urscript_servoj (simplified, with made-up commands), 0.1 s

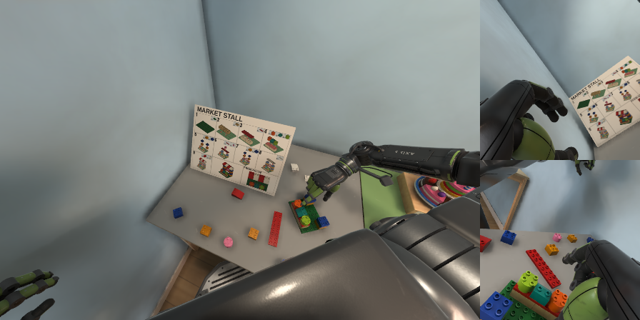R joints -16 90 -20 97 -32 73 69, 241 -360 102, -18 34 -92, 1 94 34, 71, tips 15 -13 123, 16 104 124, 6 44 74, -10 40 66, -21 39 59. L joints 54 133 -110 135 23 58 29, 198 301 271, 55 -54 -64, -45 46 -77, 42, tips 15 -18 124, 24 -76 126, 6 -75 125, -10 -40 66, -21 -39 59. Torso joints 413. Base. Head -19 51. Camera 91 -26 637, 60 -21 -77, -32 -95 0
right: servoj([-0.2829, 1.5704, -0.3563, 1.6865, -0.5652, 1.2669, 1.2105])
right: rq_move(65)
right: set_thumb([0.015, -0.013, 0.123])
right: set_index([0.016, 0.104, 0.124])
right: set_middle([0.006, 0.044, 0.074])
right: set_ring([-0.010, 0.040, 0.066])
right: set_little([-0.021, 0.039, 0.059])
left: servoj([0.9494, 2.3211, -1.9270, 2.3508, 0.4052, 1.0108, 0.4998])
left: rq_move(142)
left: set_thumb([0.015, -0.018, 0.124])
left: set_index([0.024, -0.076, 0.126])
left: set_middle([0.006, -0.075, 0.125])
left: set_ring([-0.010, -0.040, 0.066])
left: set_little([-0.021, -0.039, 0.059])
set_torso([0.413])
set_base([0.000, 0.000, 0.0000])
set_head([-0.3305, 0.8845])

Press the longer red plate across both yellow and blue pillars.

right: servoj([-0.1944, 1.4889, -0.4064, 1.6360, -0.5174, 1.3029, 1.2975])
right: set_index([0.016, 0.106, 0.124])
right: set_ring([-0.010, 0.040, 0.065])
left: servoj([0.9492, 2.3220, -1.9263, 2.3512, 0.4053, 1.0107, 0.5004])
left: set_little([-0.021, -0.039, 0.058])
set_base([0.000, 0.000, -0.0002])
